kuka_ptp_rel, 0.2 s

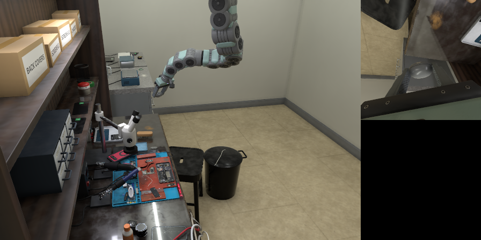R joints 29 -4 30 28 34 -22 45, 426 -368 211, 37 -43 -83, 76 65 0, 57. Torso joints 541. Base. Camera 310 1315 856, -1 -90 -44, -100 1 0

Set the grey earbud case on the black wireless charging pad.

PTP_REL {A1 0.05, A2 -0.01, A3 0.03, A4 0.00, A5 0.04, A6 0.02, A7 -0.02}
GRIP(54.0)
SET_base({forward 11.0, left -61.7, turn_left -2.57})
